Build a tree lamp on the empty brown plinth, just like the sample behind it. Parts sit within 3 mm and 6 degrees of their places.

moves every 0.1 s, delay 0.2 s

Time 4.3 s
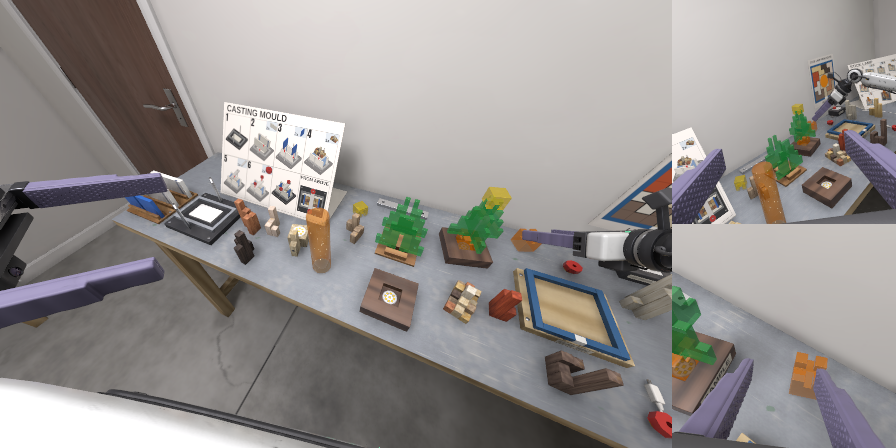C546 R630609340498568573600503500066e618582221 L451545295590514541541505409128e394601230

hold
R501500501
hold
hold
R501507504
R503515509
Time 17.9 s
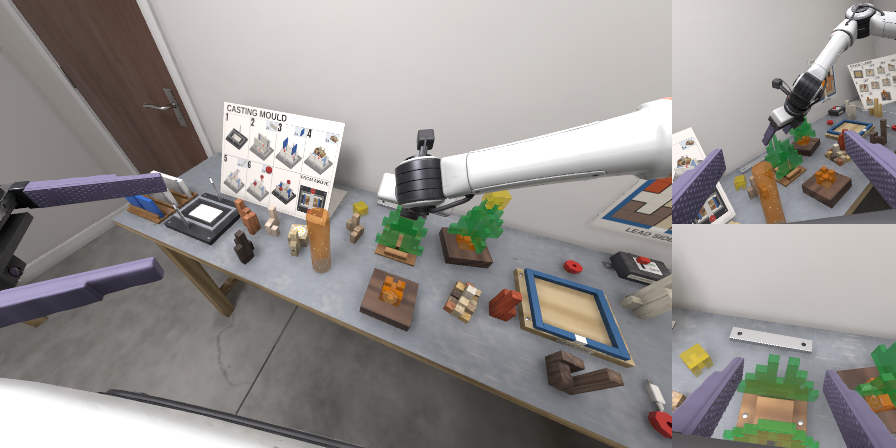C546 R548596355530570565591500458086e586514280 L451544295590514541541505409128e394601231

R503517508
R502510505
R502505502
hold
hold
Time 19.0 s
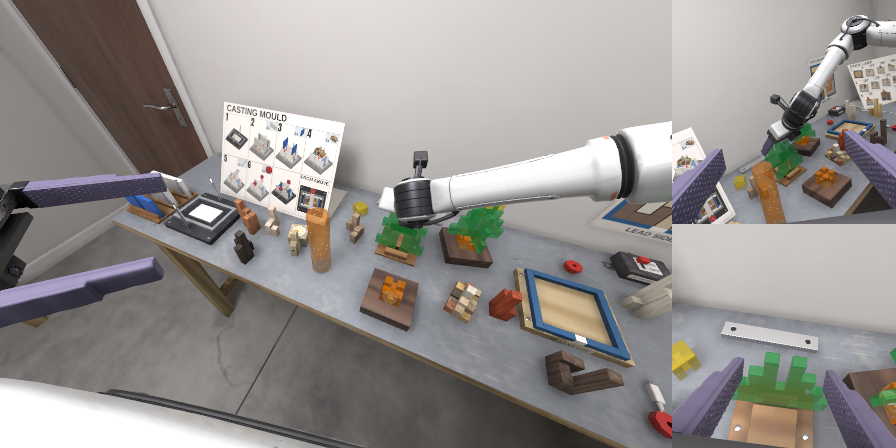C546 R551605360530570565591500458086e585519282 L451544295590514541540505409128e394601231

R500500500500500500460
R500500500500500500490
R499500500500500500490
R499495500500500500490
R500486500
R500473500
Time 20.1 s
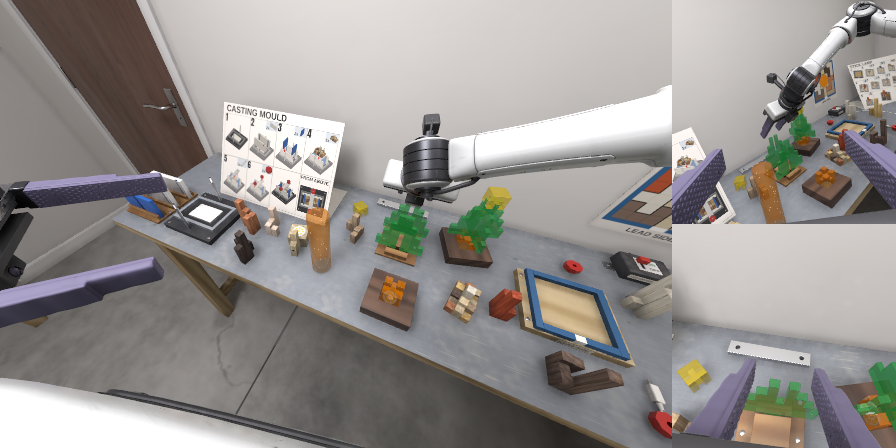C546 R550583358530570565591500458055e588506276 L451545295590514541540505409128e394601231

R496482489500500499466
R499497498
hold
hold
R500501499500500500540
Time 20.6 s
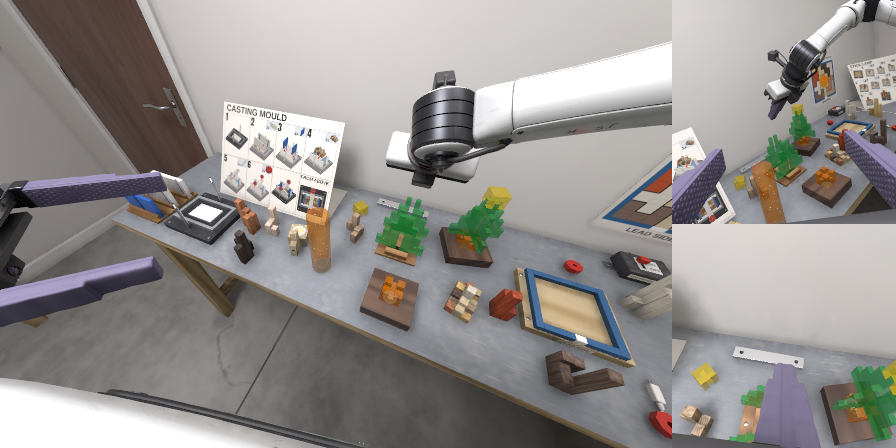C546 R548573353530569565591499458000e588500272 L451544295590514541540505409128e394601231

R500509499500500500540
R500519498500500500540
R499528497500500500540
R498531497500500501540
R499525497500500501540
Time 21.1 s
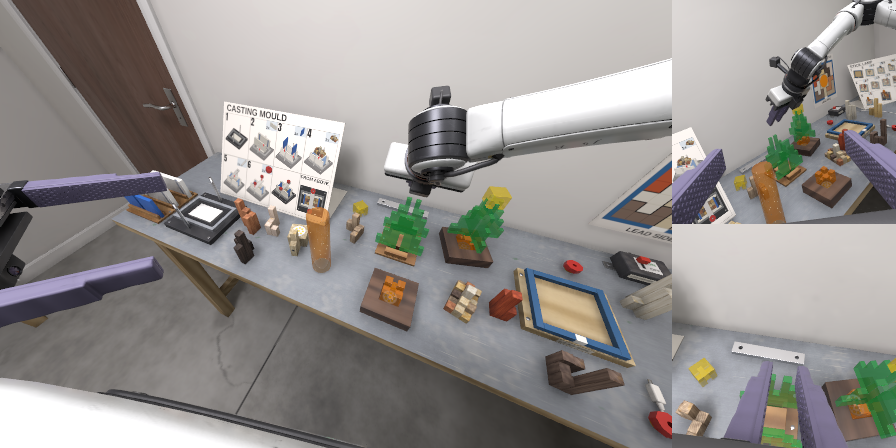C546 R548581352530569565591499458044e588504275 L451544295590514541540505409128e394601231

R500516498500500500522
R500508499
hold
hold
R501506503e497501502
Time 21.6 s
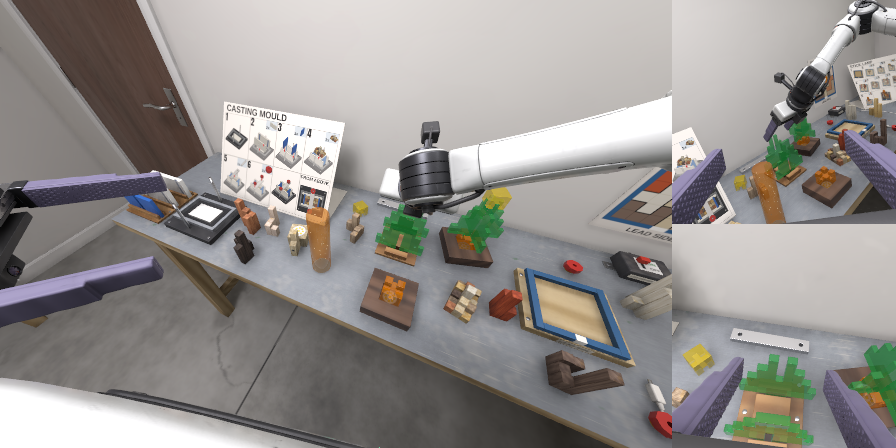C546 R548589351530570565591500458086e587508277 L451544295590514541540505409128e394601231

R503513507e496505504
R505520511
R506525513
R506525512
R505523511
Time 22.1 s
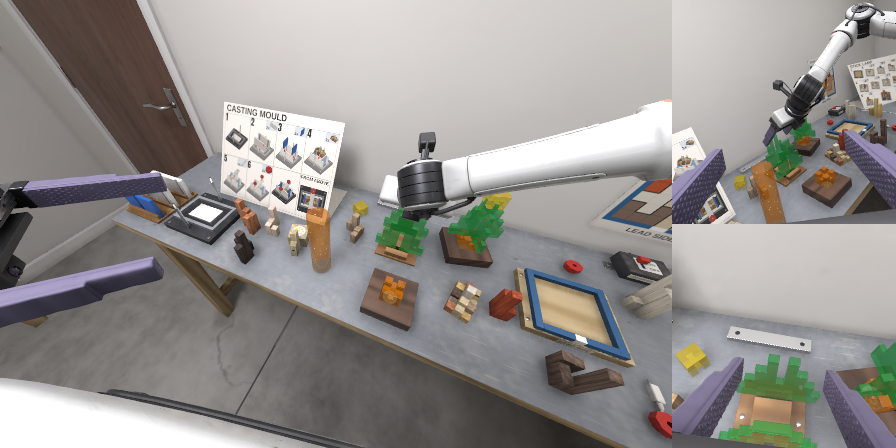C546 R550596355530570565591500458086e586511279 L451544295590514541541505409128e394601231

R503517508
R502511505
hold
R500501500
hold
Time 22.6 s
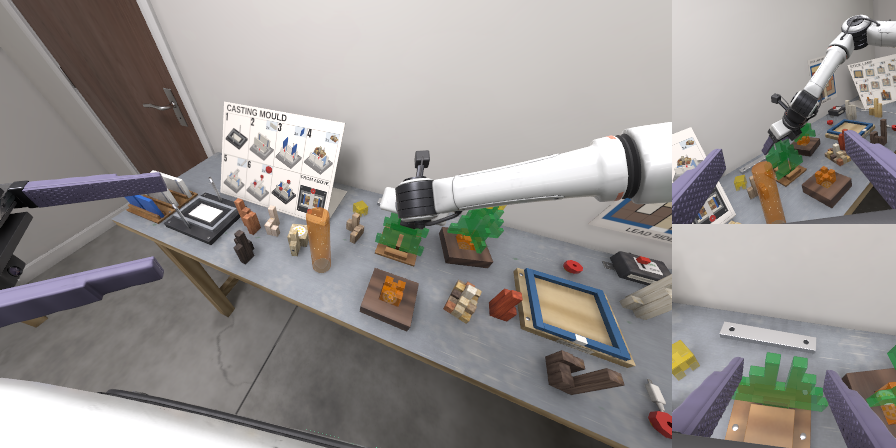C546 R552605360530570565591500458086e586519281 L451544295590514541541505409128e394601231

hold
R500500500500501500460
R500500500500501500460
R500500500500500500460
hold
hold
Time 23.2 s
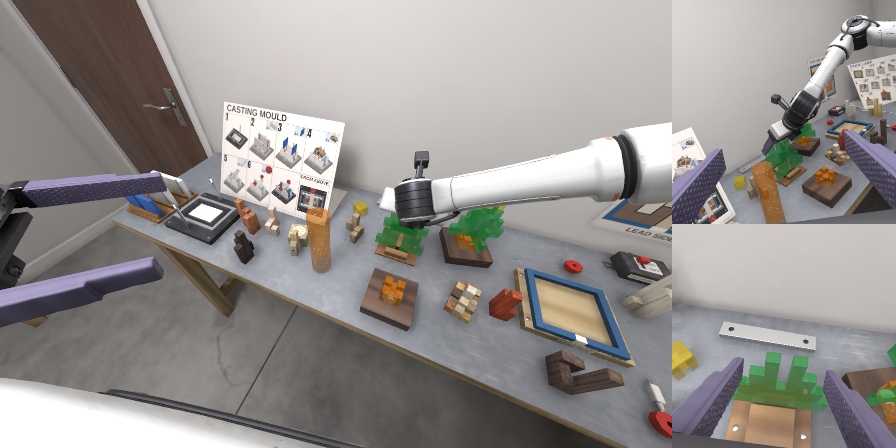C546 R552605360531570565591500458086e585519282 L451544295590514541540505409128e394601231

R500500500500500500460
R500500500500500500490
R500500500500500500490
R500495500500500500490
R500486500e500489497
R500473500e502482494
R499461498e504476490
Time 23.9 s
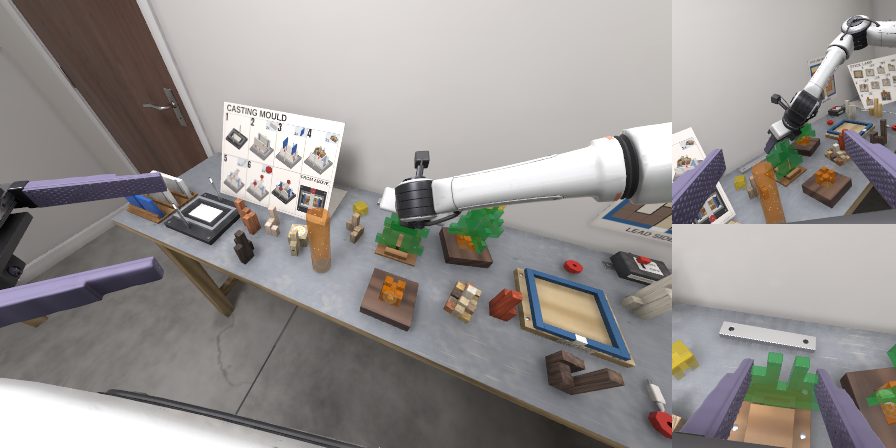C546 R552605359530570565591500458065e586518281 L451544295590514541540505409128e394601231

R498453496e505473487
R497450492e504473486
R494451485e505474485
R492454478e504474484
R489463470e502476484
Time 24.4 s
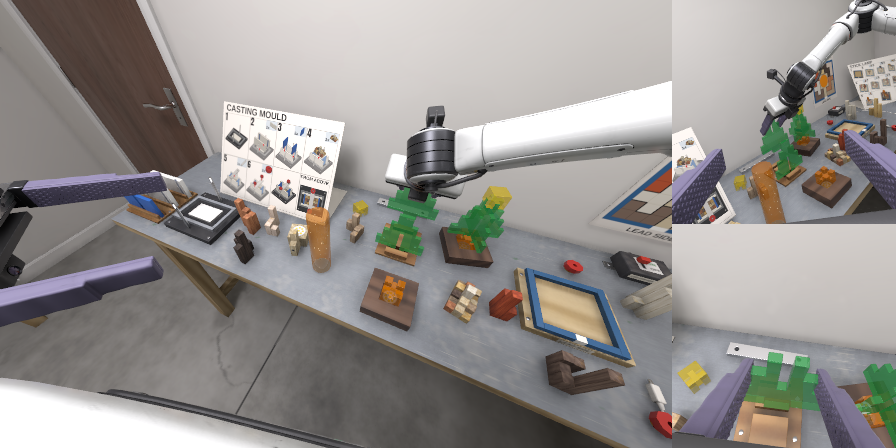C546 R550580357530570565591500458065e588503274 L451544295590514541540505409128e394601231

R485475461e499479486
R484487455e497483489
R483498453e493487493
R482506453e489490498
R482511452e485492501
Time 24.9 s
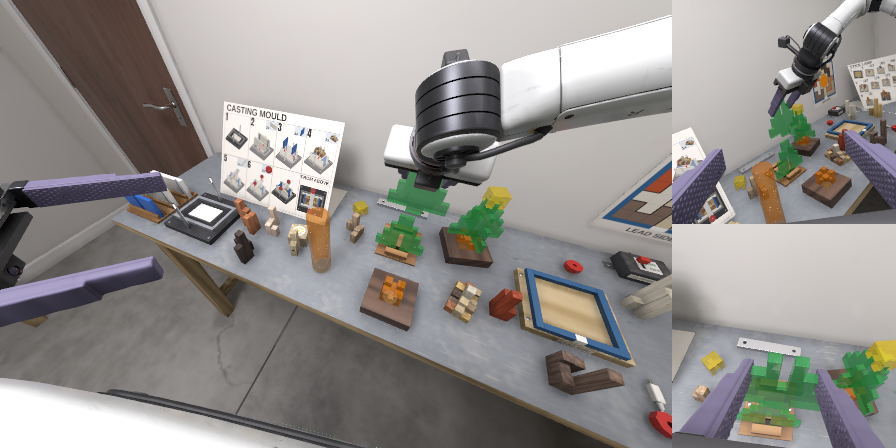C546 R544566339530569565591500458065e588493267 L451544295590514541540505409128e394601231

R482516454e480494505
R484523457e475499510
R487527465
R491530477
R495527487
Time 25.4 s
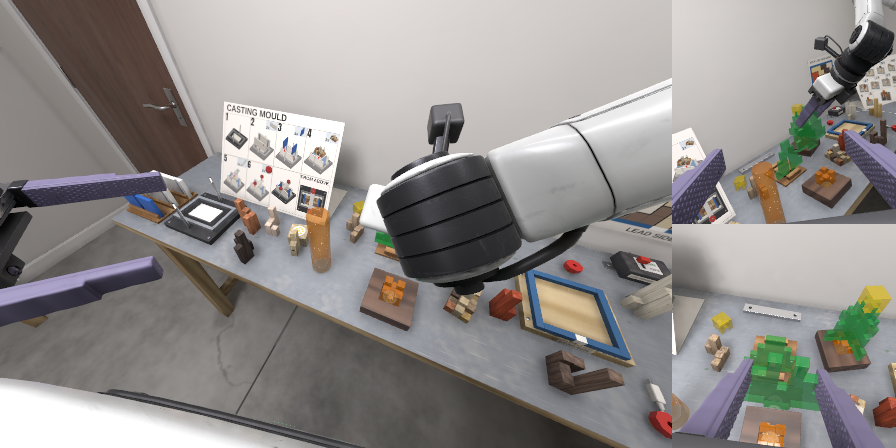C546 R533574312531569566591500458065e576490271 L451544295590514541540505409128e394601231

R498520494
R499511498
hold
hold
hold
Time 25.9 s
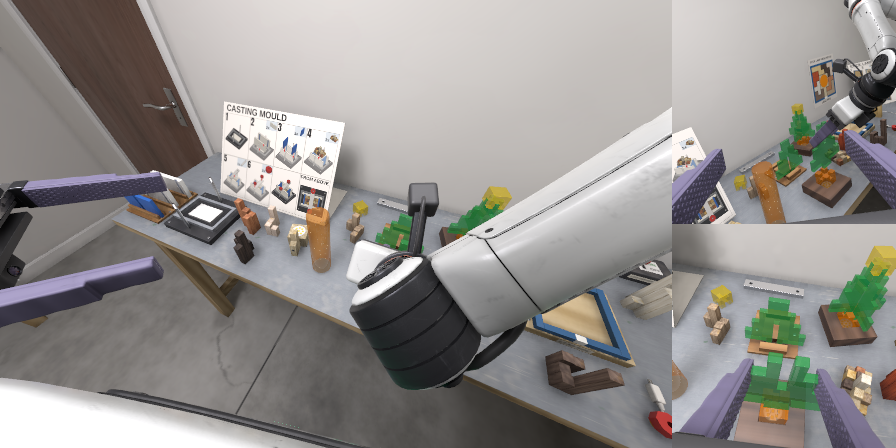C546 R531584307531569565591500458065e571494275 L451544295590514541540505409128e394601231

R502506504
R503512507
R503513506
R501512503e495504504
R500510500
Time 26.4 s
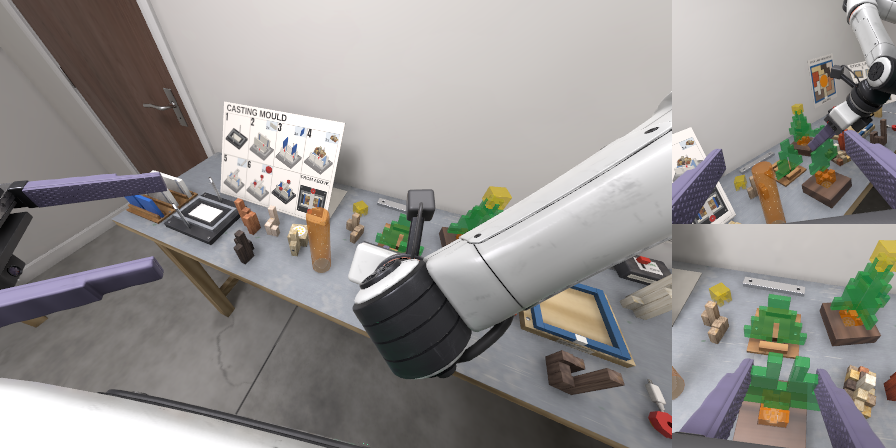C546 R532589309531570565591500458065e571497277 L451544295590514541541505409128e394601231

R500507499
R500507500
R500507500
R500506500
R500504500
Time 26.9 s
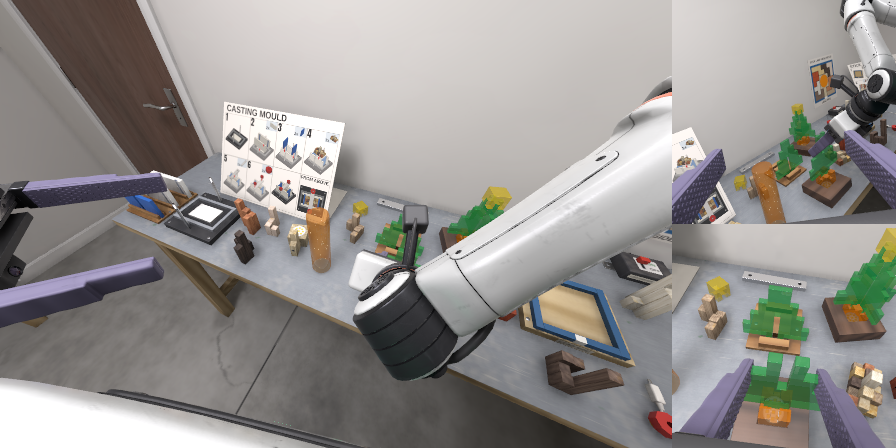C546 R532594309530570565591500458065e569499279 L451544295590514541540505409128e394601231

R500502500
hold
hold
R500501500500500500521
hold
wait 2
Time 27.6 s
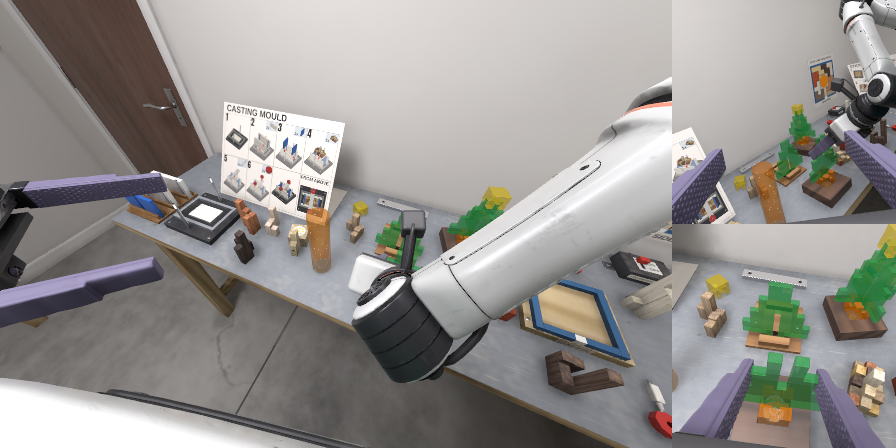C546 R532594309531569565591500458065e568500280 L451544295590514541540505409128e394601231

hold
hold
R499496498
R497488494
R495479490
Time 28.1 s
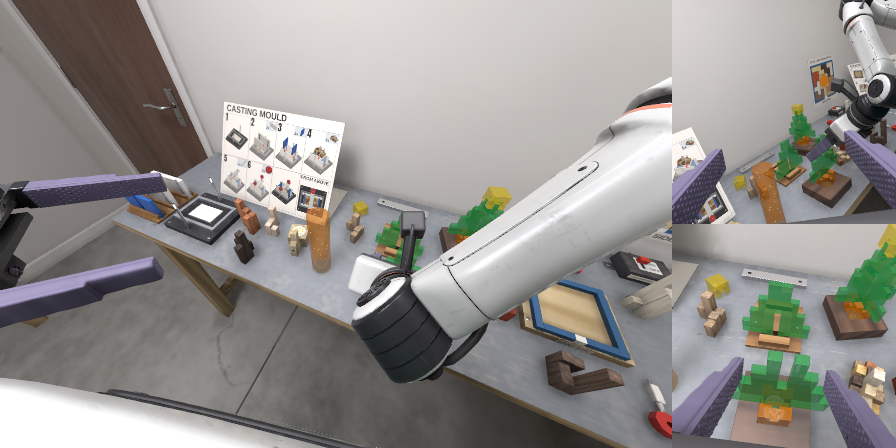C546 R532595309531569565591500458086e568500279 L451544295590514541540505409128e394601231

R494472486
R496472490500500500472
R499478500e509486489
R504486516e515493492
R509494533499500500500e522501495
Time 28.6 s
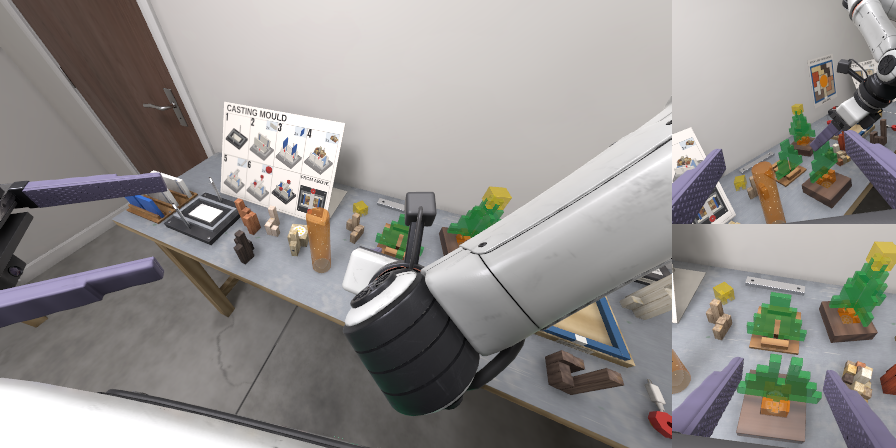C546 R530582304530569565591500458086e570492274 L451544295590514541540505409128e394601231

R513501543499499501500e525507497
R515503547499499501500e523510499
R514503545e517510501
R512503539500500501500e512509502
R509503529
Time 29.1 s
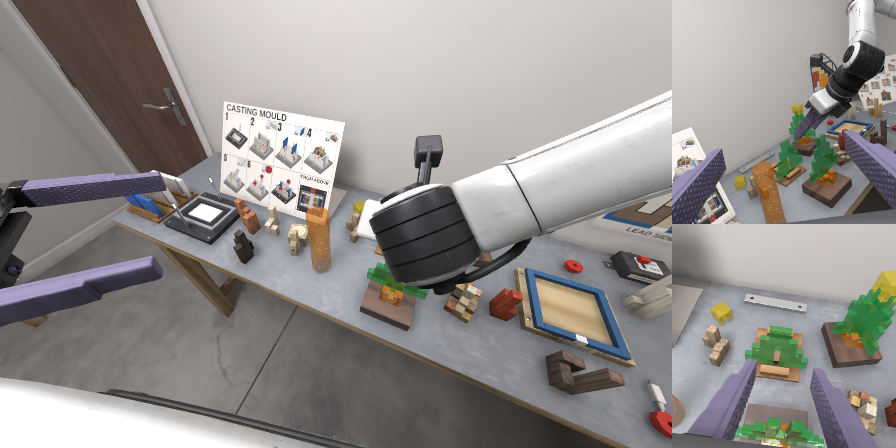C546 R535580322530571564591500458058e580494272 L450544295590514541541505409128e393601231

R506502520
R503501511500499500500
hold
hold
hold
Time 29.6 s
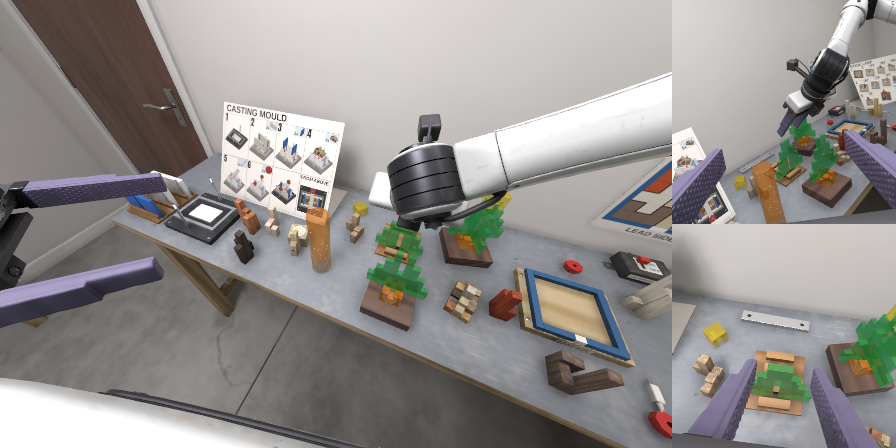C546 R540581336529572563591500459058e584498273 L451544295590514541541505409128e394601231

R501506503
R502514506
R504521510
R505526512
R505526512e496515509
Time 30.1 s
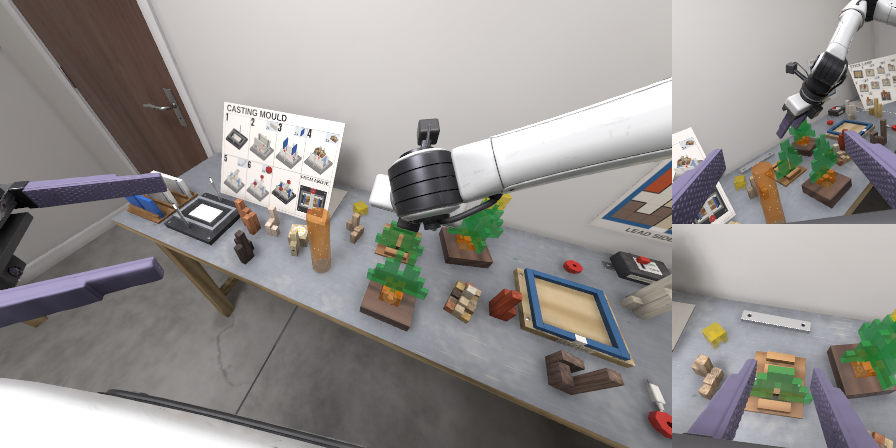C546 R541585338529572564591500459058e584502275 L451544295590514541541505409128e394601231

R504523511e496512507
R503516508
R502510504
R502504502500501500500
hold
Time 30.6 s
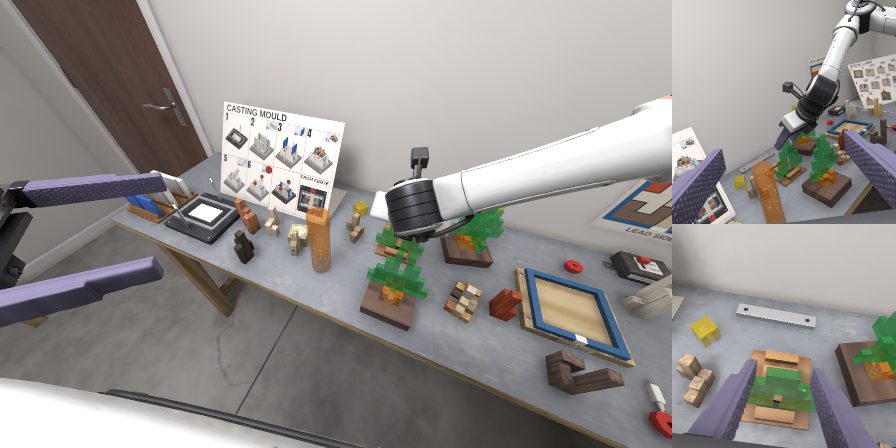C546 R543597344529572564591500459058e583508279 L451544295590514541541505409128e394601231

hold
R499500500500500500460
R500500500500500500460
R500500500500500500460
hold
R500500500500500500460
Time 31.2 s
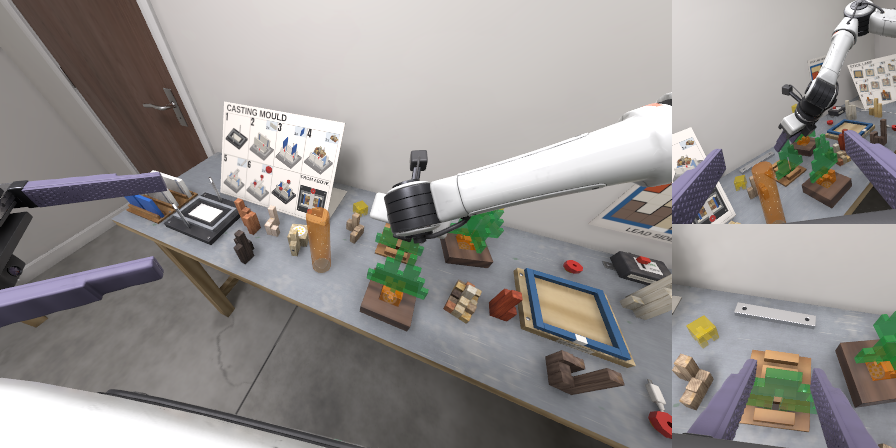C546 R543598344529572563591500458055e583509279 L451544295590514541540505409128e394601231

R500500500500500500464
R500499500
R500491500
R500481500
R500467499500499500500
R499456498500498500500e509475483
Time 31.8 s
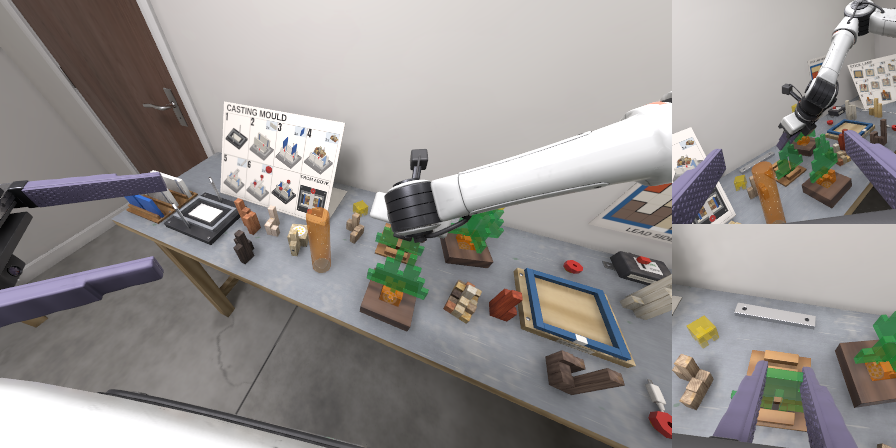C546 R543595344529572563591500458035e584507278 L451544295590514541540505409128e394601231

R499450497500495500500e512473479
R498450495500492500500e517475475
R497453491500488500500e522480472
R497457489501485500500e527486471
R496466487501483500500e528492472
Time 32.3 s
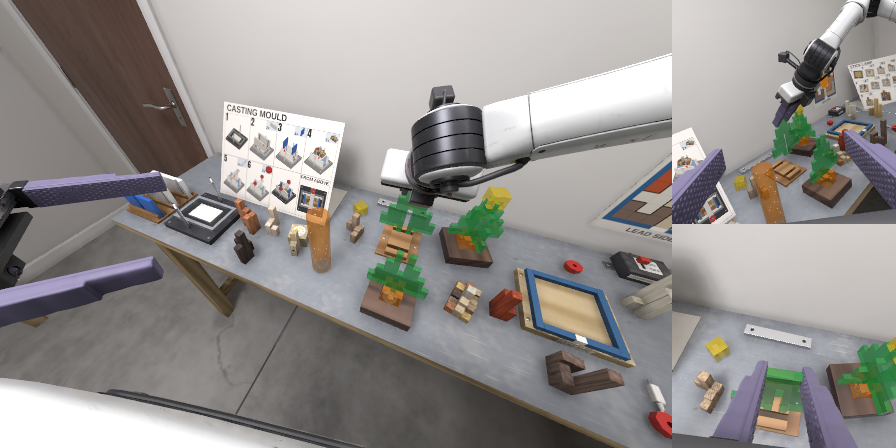C546 R543570342522572566595500468035e592494265 L451544295590514541540505409128e394601231

R496475487500482500500e527498474
R496481487500482500500
R496485487500483500500
R496489486500483500500
R497492486500483500500
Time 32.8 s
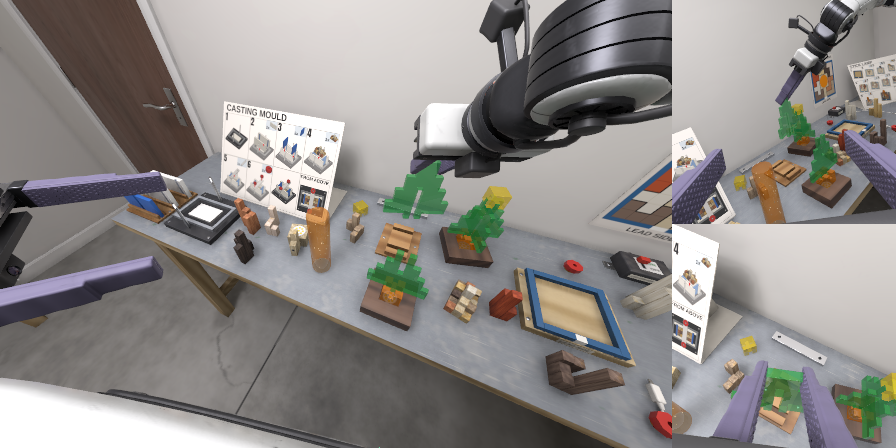C546 R540555335499572570600500501035e607493251 L451544295590514541540505409128e394601231

R496494486500482500500
R496496485500482500500
R497497485500482500500e517513483
R497498485500482500500
R496497485500483499500
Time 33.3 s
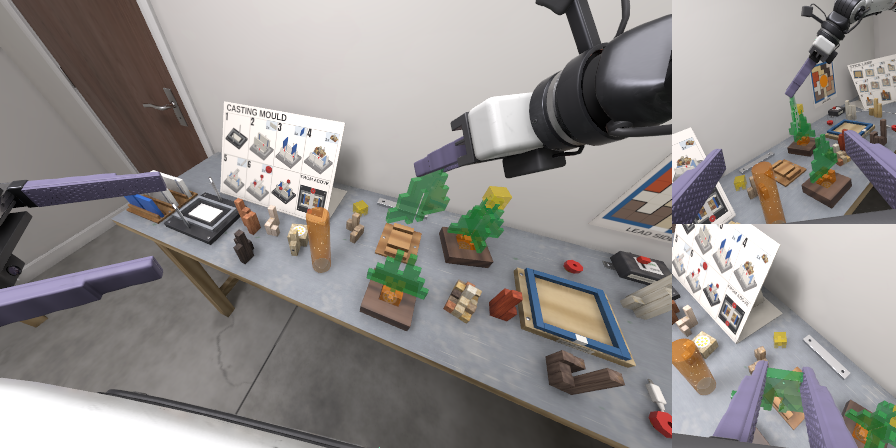C546 R538551327476571566594500534035e618501241 L451544295590514541540505409128e394601231

R496497484500483499500
R497497484500482500500
R497497484500482500500
R497496484500482500500
R497497484500482500500
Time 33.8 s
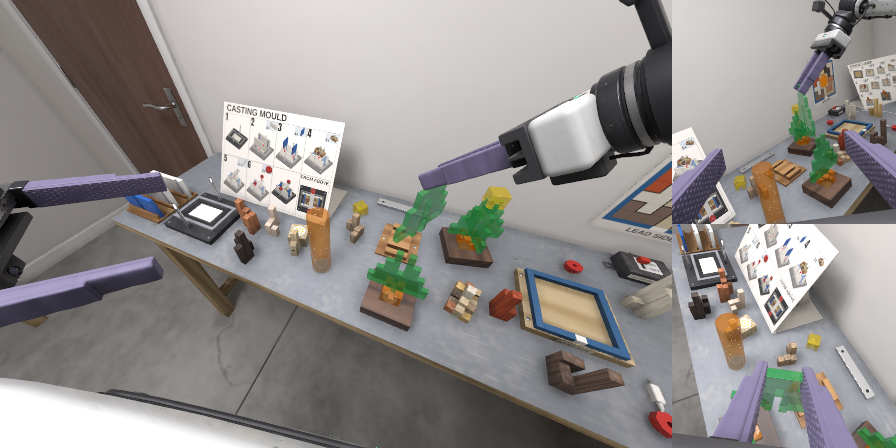C546 R536550318456572554577500563035e625509234 L451544295590514541540505409128e394601231

R497497484500482500500
R498496484500483500500
R498497486500485500500
R498498488500488500500
R499499492500491500500
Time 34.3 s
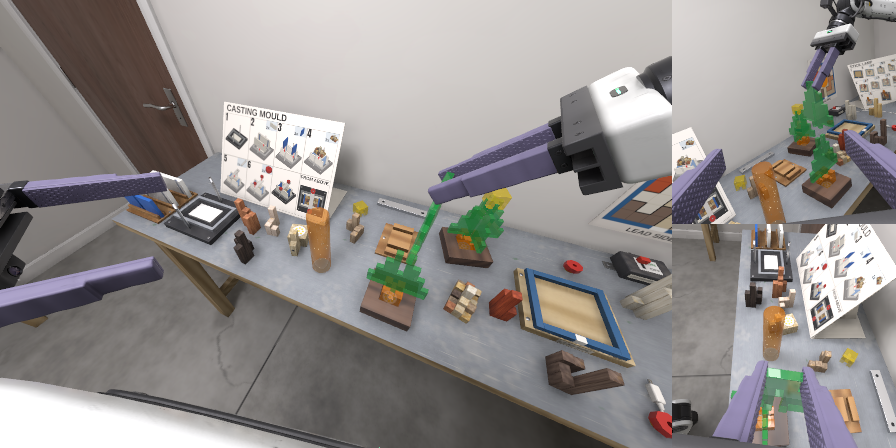C546 R534548309440572536553501585035e627515233 L451544295590514541540505409128e394601231

R499499495500495500500
R500499498500498500500
hold
R500500500
hold
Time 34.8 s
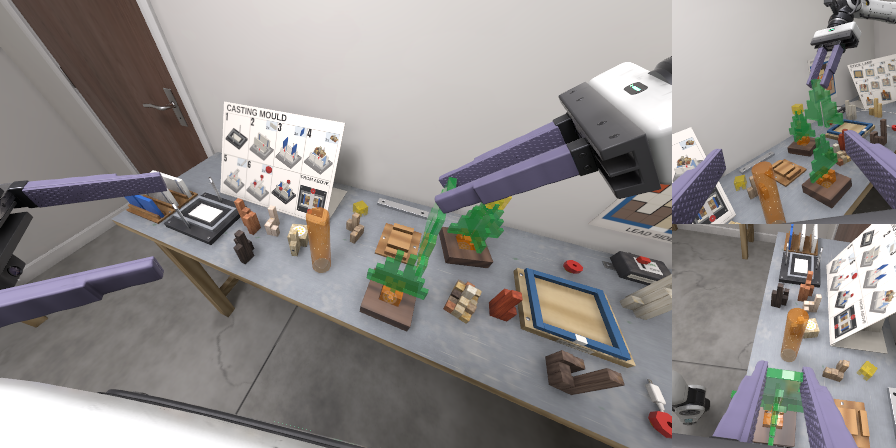C546 R534547306436571529542501591035e627516234 L451544295590514541540505409128e394601231

R499501500
R494504503e497494503
R489509505501499500500e496495507
R489511505
R493513504
R497514502
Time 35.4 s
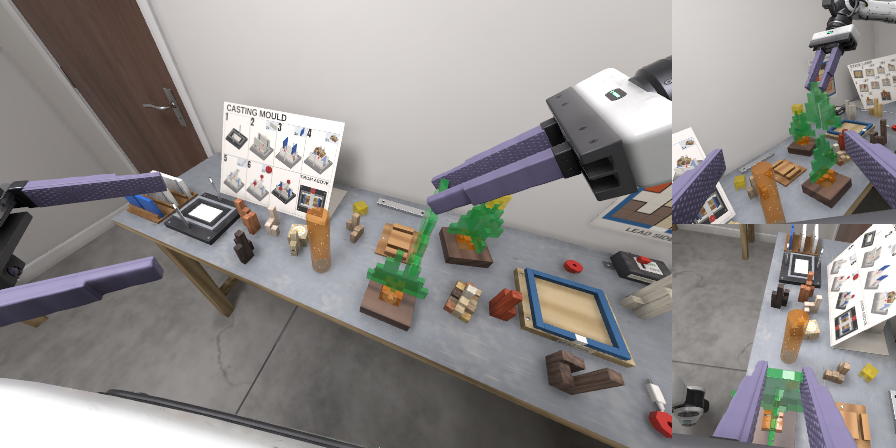C546 R531550307436571529541500591035e626515236 L451544295590514541541505409128e394601231

R499516501
R500522500
R500527500
R501525500
R501520499
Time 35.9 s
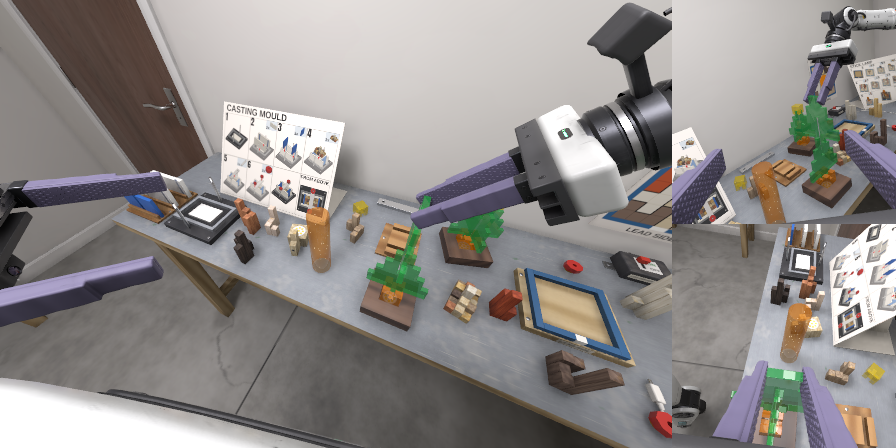C546 R529560308436571529541500591035e627519237 L451544295590514541540505409128e394601231

R500512500
R500508500
R500506500
R500504500
R500502500
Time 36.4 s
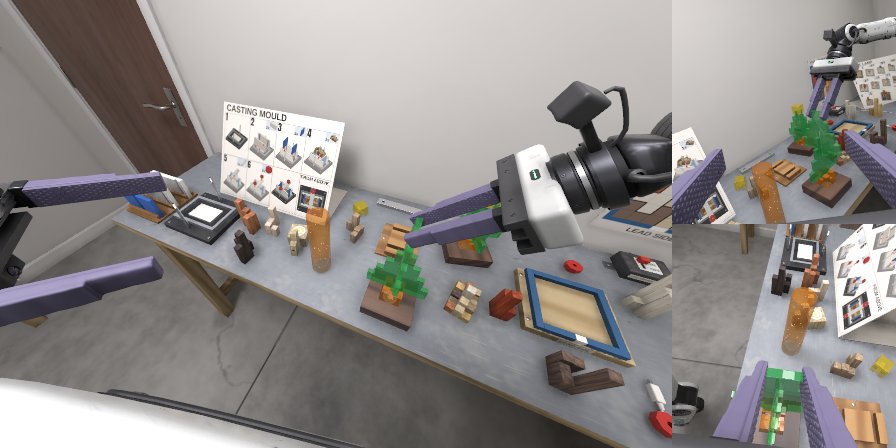C546 R529569308436571529542500591035e628521237 L451544295590514541540505409128e394601231

hold
hold
hold
R500509499
R500519499
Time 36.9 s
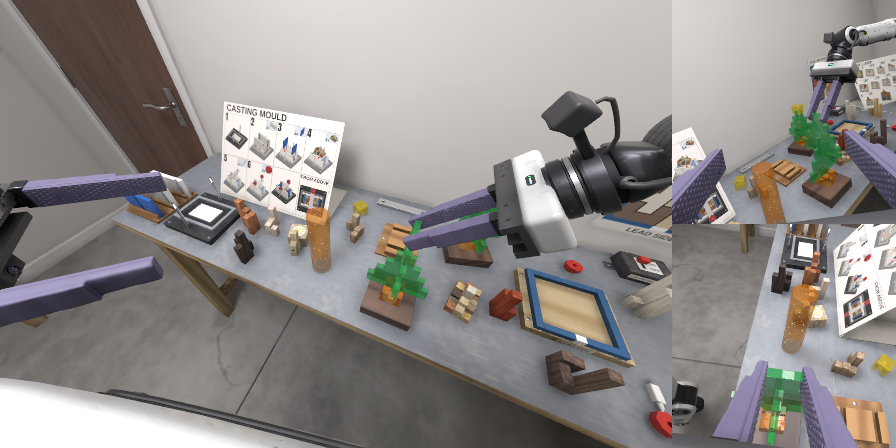C546 R529569308436571529542500591035e628522237 L451544295590514541540505409128e394601231

R500525500500500500500e500504502
R500527500
R499521500
R500514499
R500510499
